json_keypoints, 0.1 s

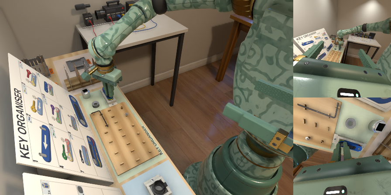R 452 -446 49, 0 -1 -100, 52 -85 1, 9. L 341 17 354, 21 -97 -7, -97 -21 -12, 110. Base. Camera 613 134 577, -37 -63 -69, -87 50 1
{"right": {"points": [451.7, -445.3, 168.8, 444.4, -433.5, 48.8, 459.5, -458.4, 48.9]}, "left": {"points": [315.5, 134.4, 362.7, 278.1, 4.2, 346.2, 404.3, 30.8, 362.5]}, "base": [0.0, 0.0, 0.000]}

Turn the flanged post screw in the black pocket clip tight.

{"right": {"points": [451.8, -445.2, 168.7, 445.4, -434.6, 48.6, 458.7, -457.1, 48.8]}, "left": {"points": [315.4, 134.4, 362.7, 278.0, 4.1, 346.3, 404.2, 30.8, 362.5]}}
